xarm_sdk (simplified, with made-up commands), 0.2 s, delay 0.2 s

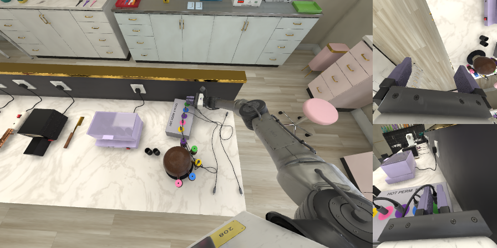R 675 -264 135, 60 79 -10, 79 -61 0, 13. L 300 470 480, 0 0 -100, 42 -91 0, 94. Base. Head -26 64. Camera 216 -27 821, 40 -19 -90, -44 -90 0
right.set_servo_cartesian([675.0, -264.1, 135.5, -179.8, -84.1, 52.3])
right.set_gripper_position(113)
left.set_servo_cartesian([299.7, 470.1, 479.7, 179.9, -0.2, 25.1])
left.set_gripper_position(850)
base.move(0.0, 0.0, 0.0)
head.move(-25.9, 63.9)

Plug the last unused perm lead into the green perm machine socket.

right.set_servo_cartesian([675.0, -264.1, 132.5, -180.4, -84.0, 52.9])
right.set_gripper_position(0)
base.move(-0.1, -0.1, 0.0)
